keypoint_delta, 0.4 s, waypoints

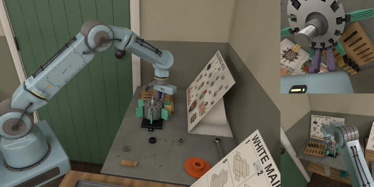R 85 507 875, -6 99 -9, -78 1 63, 15. Camera 606, -1 47 88, 100 1 0

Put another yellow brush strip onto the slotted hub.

R498495501
